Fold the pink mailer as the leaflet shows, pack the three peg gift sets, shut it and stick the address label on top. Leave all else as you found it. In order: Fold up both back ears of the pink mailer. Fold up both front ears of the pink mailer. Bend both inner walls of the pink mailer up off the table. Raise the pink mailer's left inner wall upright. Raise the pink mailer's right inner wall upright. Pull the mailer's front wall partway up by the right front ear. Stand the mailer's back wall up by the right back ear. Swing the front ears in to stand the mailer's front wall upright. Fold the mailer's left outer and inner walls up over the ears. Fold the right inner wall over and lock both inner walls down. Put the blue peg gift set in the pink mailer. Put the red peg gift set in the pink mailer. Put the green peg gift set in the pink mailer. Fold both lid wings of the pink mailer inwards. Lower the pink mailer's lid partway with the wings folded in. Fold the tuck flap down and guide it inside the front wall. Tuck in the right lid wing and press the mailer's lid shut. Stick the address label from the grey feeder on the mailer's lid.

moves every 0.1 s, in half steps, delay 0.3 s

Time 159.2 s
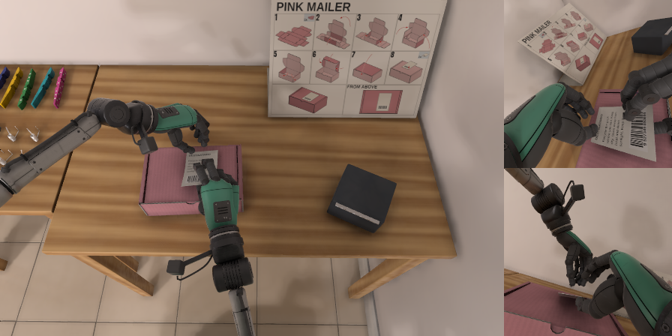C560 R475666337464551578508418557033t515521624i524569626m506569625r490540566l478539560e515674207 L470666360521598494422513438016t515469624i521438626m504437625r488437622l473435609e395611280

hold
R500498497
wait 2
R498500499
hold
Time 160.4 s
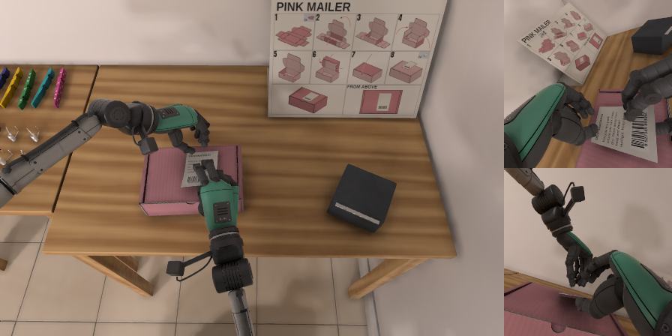C560 R475666337464551578508418557034t515521624i524569626m506569625r490540566l478539560e515674207 L471667360521598494422513438016t515469624i521438626m504437625r488437622l473435609e396612280

Re532500512
Rt500501500e534500513
Re540500515
Re547498519
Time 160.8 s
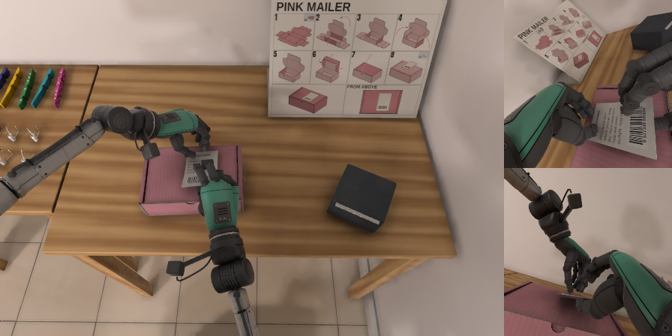C560 R475666337464551578508418557034t515520624i524569626m506569625r490540566l478539560e519674208 L470670359521598494422513438016t515469624i521438626m504437625r488437622l473435609e396613279

R500498500e557494525
Re568488534
R498498499t501500501e579482543
Re585474554
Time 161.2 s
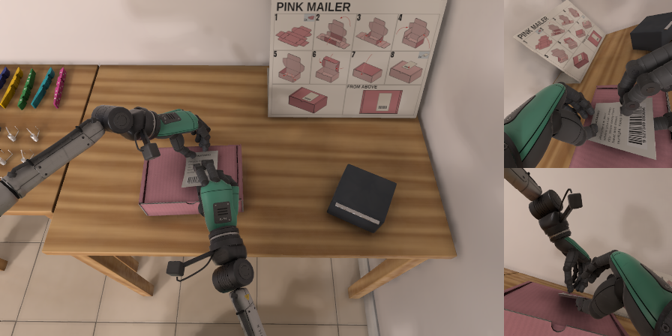C560 R475666337464551578508418557033t515521624i524569626m506569625r490540566l478539560e527674211 L471671359521598494422513438016t515469624i521438626m504437625r488437622l473435609e396613279

R496500499500498503500e587466561
Re578460563 L500502500
R499502502 L500512500
R500500503e517486520 L500522497
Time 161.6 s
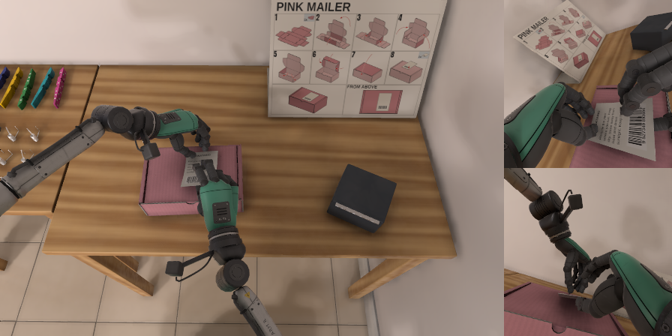C560 R475666337464551578508418557033t515521625i524569626m506569625r490540566l478539560e542671219 L471670359521598494422513438016t515469624i521438626m504437625r488437622l473435609e396613279

R498502506t500499499 L499524492
R499498510 L499518486
R499502510498500499500t499499499 L502520479
R501502511499500502500 L504520474
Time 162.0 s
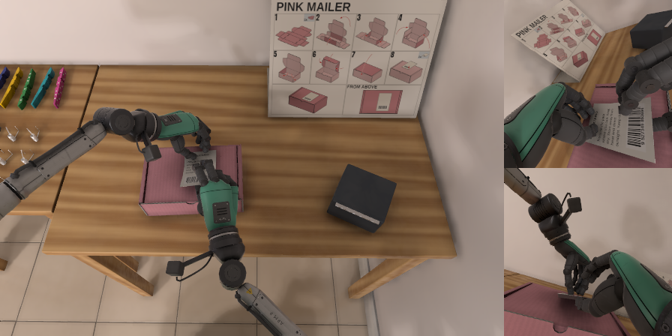C560 R475666337463550578508418557033t515521625i524569626m506570625r490540566l478539560e552665228 L471673359521598494422513438015t515468624i521438626m504437625r488437622l473435609e396615279

R505502510498500514500 L502518479t503506502
R508500506498500530500 L500518487t503508503m500501500
R510500503499500538500 Lt503509503
R510502503500500540500e481512482 Lt503510503
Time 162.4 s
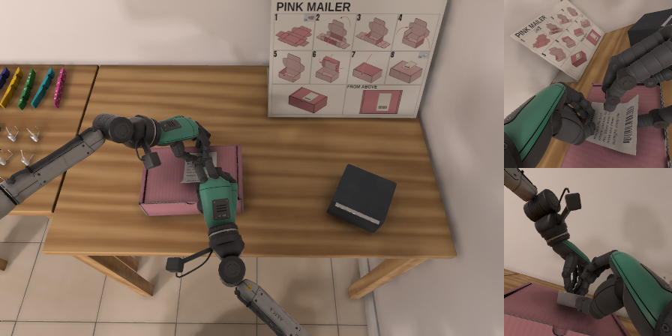C560 R474666339463551578508418557034t515520624i524569626m506570625r490540566l478539560e551665229 L471673356521598495423513438011t513463622i521438626m504437625r488437622l473435609e393615279

R509504505500500540500t500501500 Lt503512503
R509502505499500541500 Lt504513503
R507504504498500540500 Lt504514503m500502500
R507504504498500540500 Lt504515503
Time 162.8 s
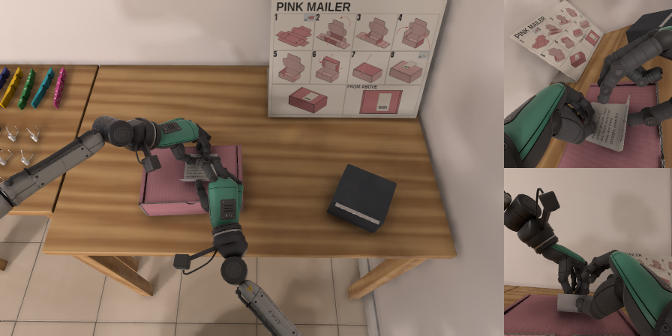C560 R476666340452542577527423558034t515520624i524569626m506570625r490540566l478539560e548667226 L471673355521598495423514438010t514463623i521438626m504437625r488437622l473435609e392615278

R507504504499500538500 Lt504516503
R507504504500500540500 Lt504516504
R507506504499500541500 Lt504516504
R507504504497500537500 Lt503517503
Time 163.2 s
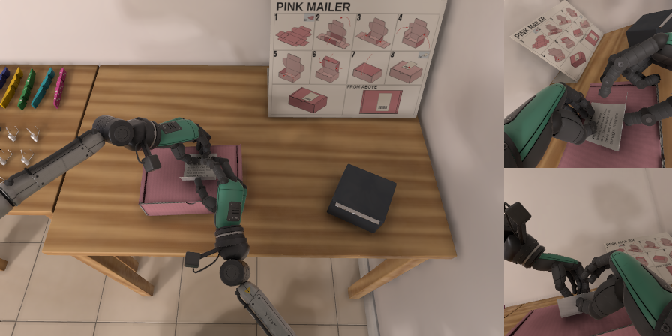C560 R477667340442526577550436559034t515521624i524569626m506570625r490540566l478539560e544669224 L471673356521598495422514438011t515464623i521438626m504437625r488437622l473435609e392615278

R505502504496500523500t500501500 Lt503517503m500499500
R503502503498500509500 Lt502518502
hold
Rt500502500 Lt502518502
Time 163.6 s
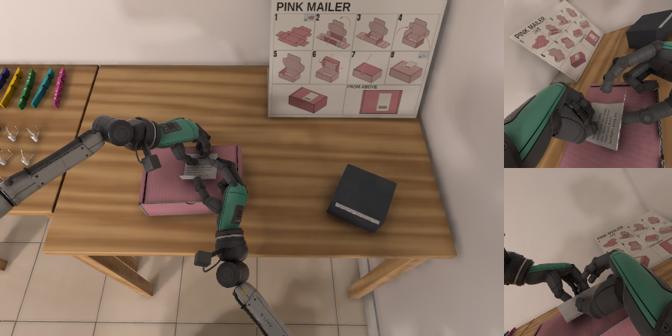C560 R478667341437512577563450559034t515520624i524569626m506570625r490540566l478539560e543669224 L471673355521598495422514438012t516466624i521438626m504439625r488437622l473435609e392614278

R499500502
Lt501518503
R498498499501500493500 Lt501518503
R497496495502500479500
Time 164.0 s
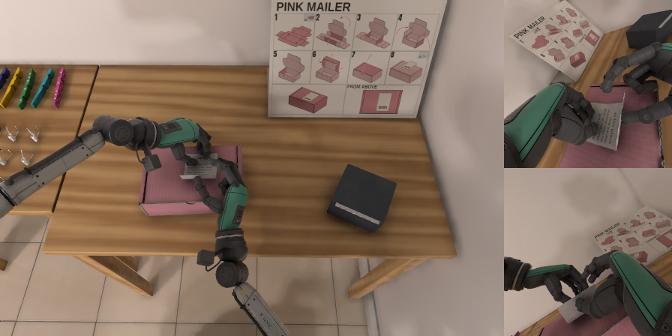C560 R478667341437510577565453559034t515520625i524569626m506570625r490540566l478539560e542670224 L471673355521598495422513438014t516467624i521438626m504438625r488437622l473435609e392614278

R495494490503500466500
R493492486502500460500e508502481 Lt500517503
R494494485500500460500
R493496486500500460500
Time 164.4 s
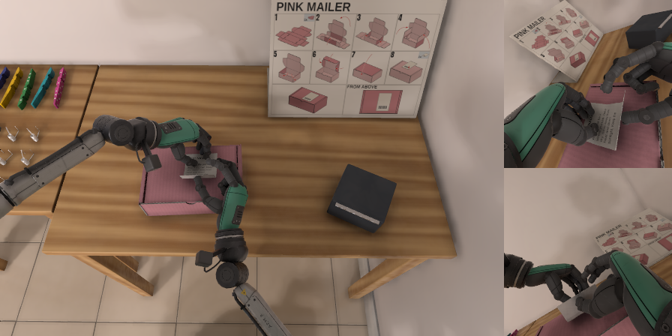C560 R478667340438513577562449559033t515521625i524569626m506570625r490540566l478539560e543669224 L471673355521598495422513438015t516469624i521438626m504438625r488437622l473435609e392614278

R492496488502500460500 Lt500517502
R493496489502500460500t501500500 Lt499517502
R494496492500500469500
R497498495t502500500
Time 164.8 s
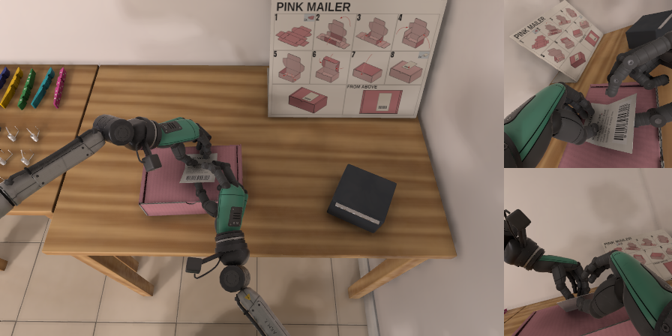C560 R477666337443529577546433559033t514522624i524569626m506570625r490540566l478539560e544670221 L471673355521598494422513438016t516469625i521438626m504438625r488437622l473435609e392614278

Rt503500500
Lt498515501
Rt504500500
hold
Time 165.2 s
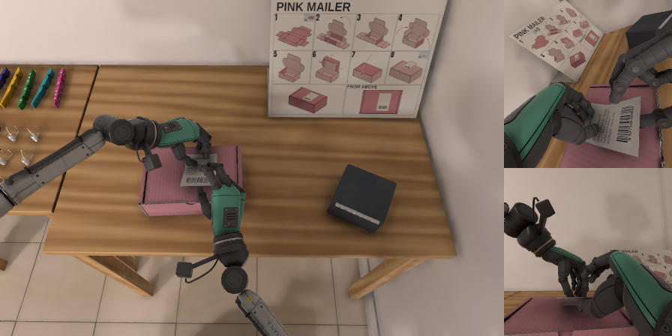C560 R476666336451539578530424558034t513521625i524569626m506570625r490540566l478539560e546669220 L471673355521598494422513438016t516470625i521438626m504438625r488437622l473435609e392614278

R498500499500500494500t501501500 Lt497514502
R498500493500500487500t499502500
R495500488499500483500t498504500 Lt498514502
R494500482500500482500t499503500 Lt498513502
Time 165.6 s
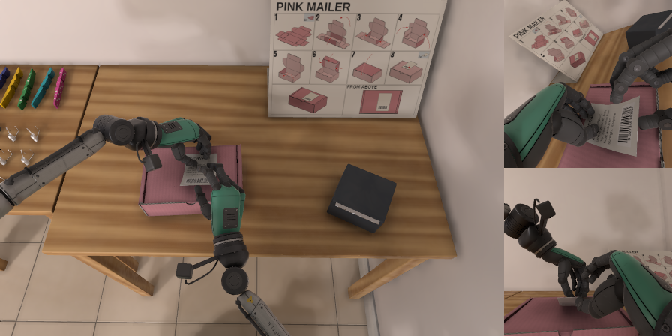C560 R476666335451539578530424558034t517521625i524569626m506570625r490540566l478539560e546669220 L471673355521598494422513438016t516469624i521438626m504438625r488437622l473435609e392614278

R494500485500500484500
R498502493
Lt498512502
R500502503
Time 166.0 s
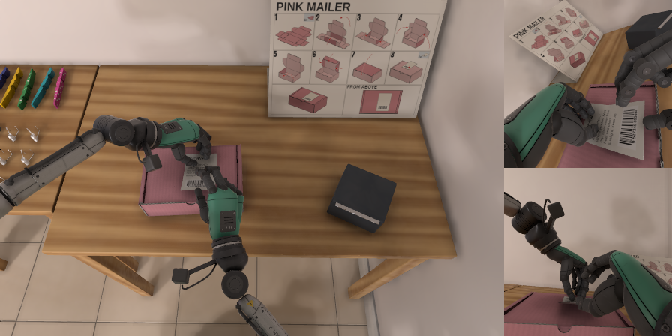C560 R476666332456545578521421557030t515524625i524569626m506570625r490540566l478539560e549668219 L471673355521598494422513438016t515469624i521438626m504438625r488437622l473435609e392614278

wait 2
Lt498512502
R500502506 Lt498511502
hold
R500500506
hold
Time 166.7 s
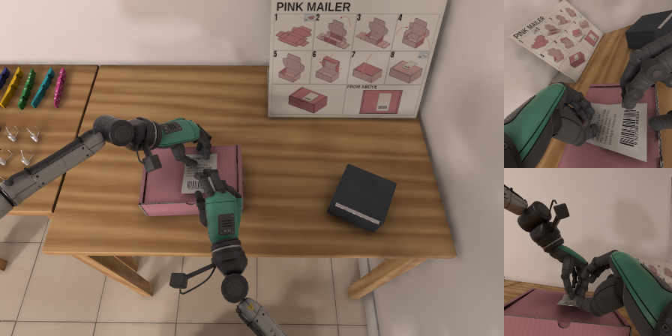C560 R476666332457546578520421557030t515524625i524569626m506570625r490540566l478539560e549668219 L471673355521598494422513438016t515469624i521438626m504438625r488437622l473435609e392614278

Lt497511502
R500502503500500497500
R510502503496502489500 Lt497510502
R520502504493504481500
R527500505489508470500
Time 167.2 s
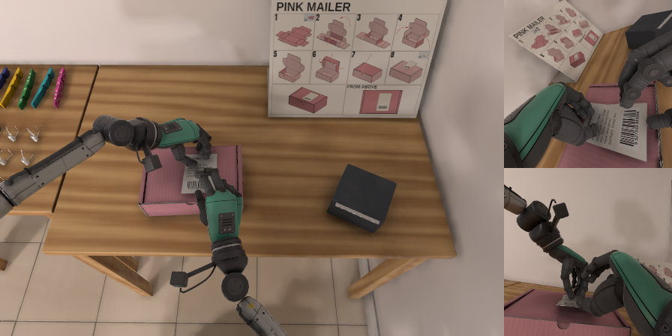C560 R476666332457546578519420557030t515524625i524569626m506570625r490540566l478539560e549668219 L471673355521598494422513438016t515469624i521438626m504438625r488437622l473435609e392614278

R533502504486508464500
R536502504484508460500
R536504507485508461500
R530510517487508466500
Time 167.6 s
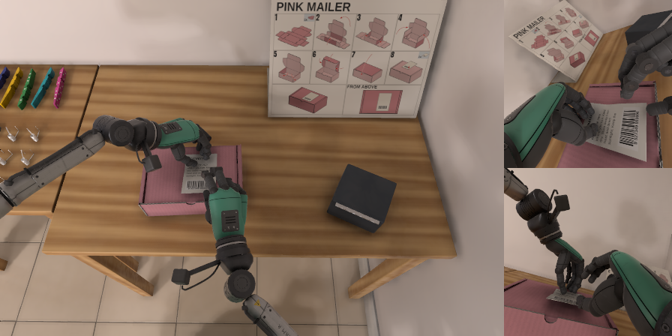C560 R480666332468555577509421561030t515524625i524569626m506570625r490540566l478539560e553666221 L471673355521598494422513438015t515468624i521438626m504438625r488437622l473435609e392614278

R522516527489506473500
R512524529492504485500
R504528527e496496517 L497520497
R499532517e494500508 L499518483
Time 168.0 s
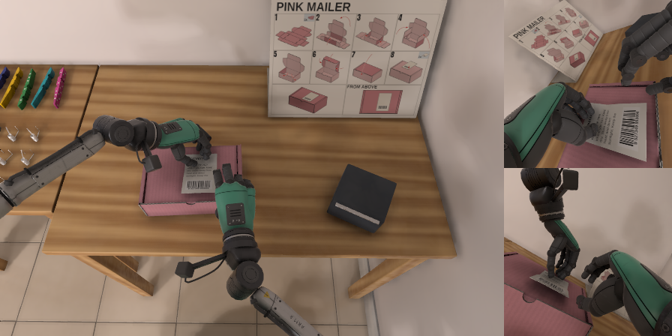C560 R488667334487568572494427568030t515524625i524569626m506570625r490540566l478539560e560661227 L471673355521598494422513438015t515468624i521438626m504438625r488437622l473435609e392614278

R499528510498500499500e496504499 L499514467t498510502
R499518502 L499514452e459488489
L499516442t502512503e458486488
Rt499493501 L502516439t503512502e459486486
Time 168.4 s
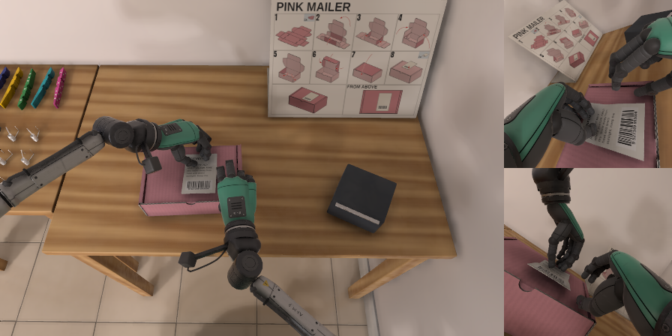C560 R489673339491570571491429570027t515528624i524569626m506570625r490540566l478539560e559660231 L471673352521598494422513438013t511467624i521438626m504438625r488437622l473435609e390613278

Rt499492501 L502518439t504511502e465490486
Rt499491501 L501522449t505511502e473494488
Rt499489502 L501524459t506510502e481498492
Rt499489502 L501524474t507511502e490504494
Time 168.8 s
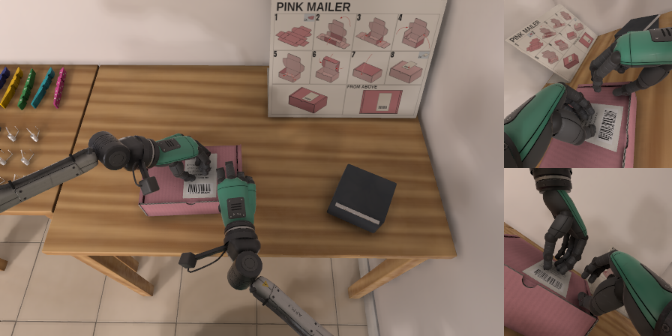C560 R489674338491571570491429570024t515530623i524569626m506570625r490540566l478539560e559660231 L471673342521598495422513438016t511469624i521438626m504438625r488437622l473435609e382610275

Rt499488502 Lt508511502e495506496
Rt499487502 L501522490t508512502
Rt499487502 Lt508512502
Rt499486502 Lt508512503
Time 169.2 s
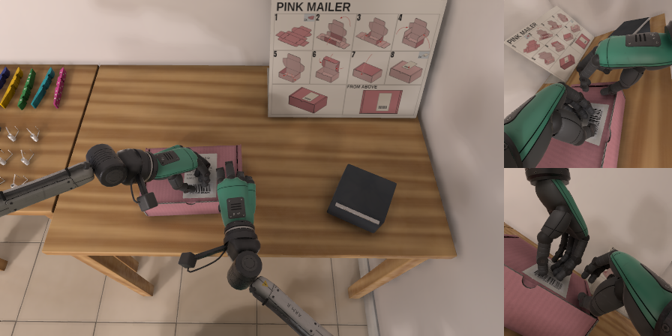C560 R489673338491570570491429570025t515529624i524569626m506570625r490540566l478539560e559660231 L471674337521598495423514438014t512467624i521438626m504438625r488437622l473435609e379608274

R502506501t499483501i500502500m500502500 L500518494t508516503i500496500m500496500r500496500l500497500
R506488502t500475500i500508500m500508500 L497500495t508523502i500490500m500491500r500491500l500491500
R512468502t500467499i500513500m500513500 L488480495t507530500i500485500m500487500r500488500l500488500
R521454502496496499500t499462497i499517500m500517500 L469458500t503535497i500483500m500486500r500485500l500483500
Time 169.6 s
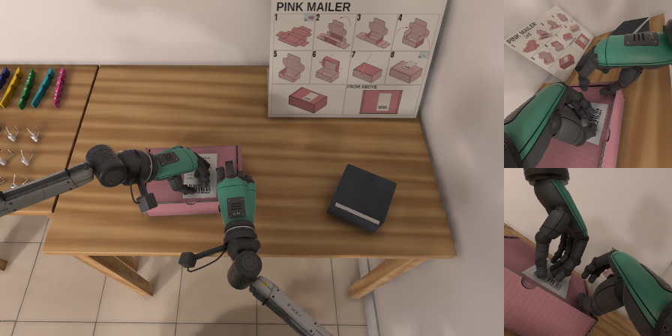C560 R489673338491570571491429570026t515528624i524569626m506570625r490540566l478539560e559660231 L471674337521598495422513438015t515468624i521438626m504438625r488437622l473435609e379608274

R531450503493492496500t499469495i499513500m500513500 L449444504502496501500t497518498i500482500m500485501r500482500l500482500
R540458505490490494500t499484496 L425452502502494504500t495503500i500487500m500485500r500485500l500486499e449470470
R547472506485488493500t500509502 L409466502502492507500t494494501e444472463
R550482506482486490500t500515504 L399476501502490507500t496493501e444480461
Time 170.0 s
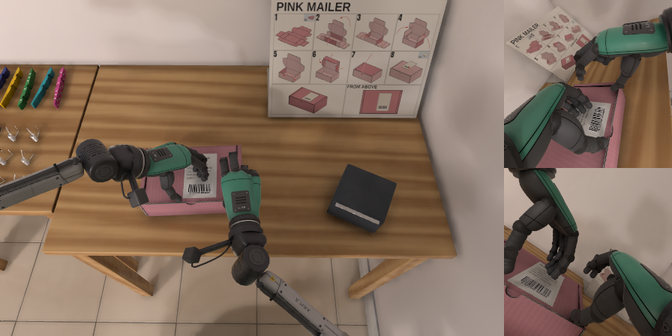C560 R494666339490572568489431572082t515490622i524586626m506587625r490540566l478539560e565656233 L465667337520598494423512438068t521503623i521419626m504421625r488420622l472415609e374605272

R551482504482484490500t500515503 L399478501502490507500e447486458
R550484503482484490500t500510501 L399476501502490507500e451488456
R551482504481486492500 L401474503502492507500e455488454
R550484506481486492500 L401476500501492508500
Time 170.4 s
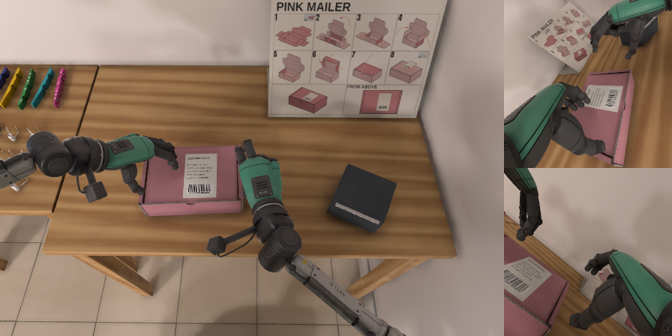C560 R504661340489580559478440577075t515499624i523589626m506589625r490540566l478539560e576643235 L446661337516599497427510433071t515496625i521411626m504410625r488411622l473411609e363601263

R550484506481486492500 L404476502501492508500
R543486505485488493500 L418480501500492506500
R531488503488490495500 L439486501500494506500
R516496500 L466492500
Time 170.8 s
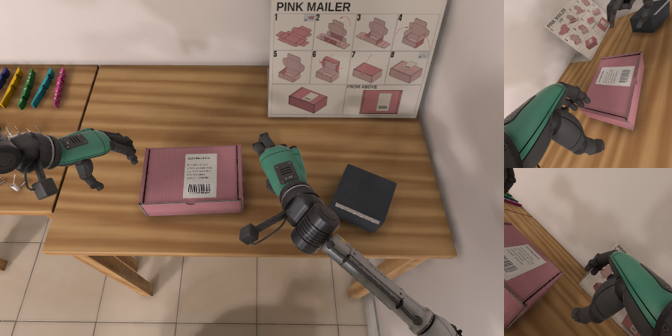C560 R514658341489587547467452581070t515504624i523589626m506589625r490540566l478539560e584629236 L426656338511599500430507429070t515496625i521411626m504410625r488410622l473411609e354599254

R507498501
R501502498498500499500
R500500500
hold
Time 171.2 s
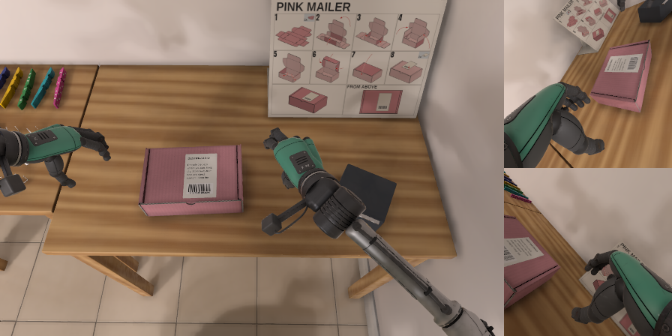C560 R519656342489590542463457582070t515504624i523589626m506589625r490540566l478539560e586624236 L417654338509600500432506427070t515496625i521411626m504410625r488410622l473411609e351599250

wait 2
R500500497
hold
R500498497
hold
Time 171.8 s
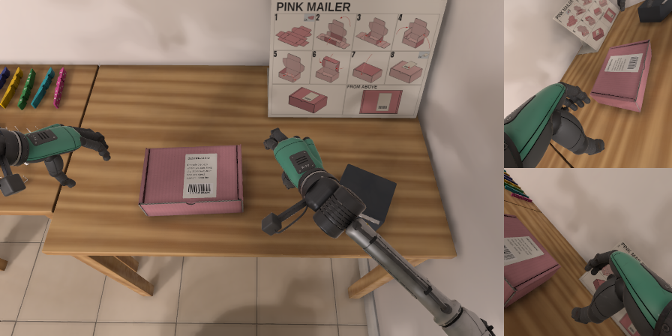C560 R519656342490590542463458583070t515504624i523589626m506589625r490540566l478539560e586624236 L417654338509600500432506427070t515496625i521411626m504410625r488410622l473411609e351599250

hold
hold
L520504507501500498500
L543506518504502498500
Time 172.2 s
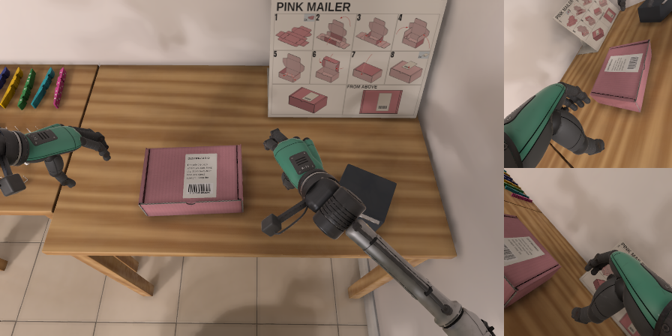C560 R519656341490590542463457583070t515504624i523589626m506589625r490540566l478539560e587624236 L417654338509600500432506427070t515496625i521411626m504410625r488410622l473411609e351599250

L570510528507506498500e533498541
L587512537510508498500e547500556
L597512537510508498500e553502555
L598514539510508498500e558508555
L597510540511508496500e563508553
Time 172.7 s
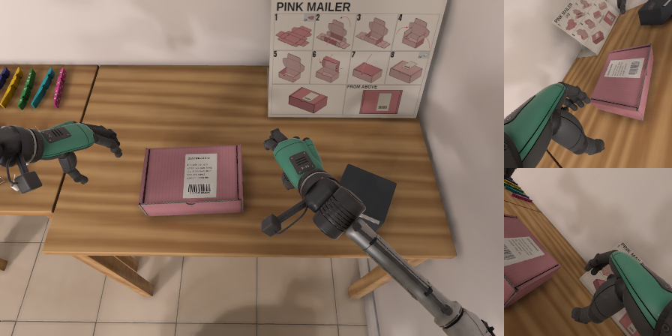C560 R519656341490590542463457583070t515504624i523589626m506589625r490540566l478539560e586624236 L427655342510599503430509429070t515496625i521411626m504410625r488410622l473411609e358599258

L598516539511508496500e567514551
L597516540511508496500e571516547
L597512540511508496500e576518543
L597512540511508496500e583520539
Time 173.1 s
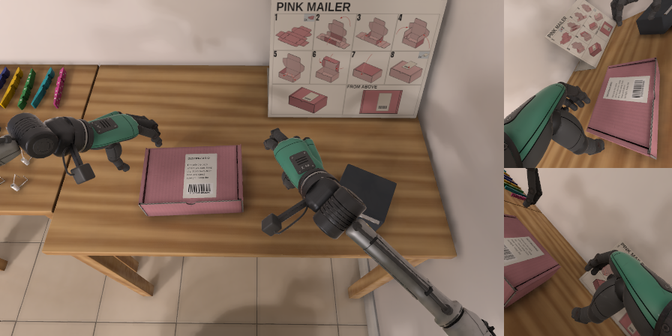C560 R519656341490590542463458583070t515504624i523589626m506589625r490540566l478539560e586624236 L447658350512599509427515434070t515496625i521411626m504410625r488410622l473411609e370601270

L594516538511508496500e584524534
L581526532510506498500
L563538525507504498500
L541542516
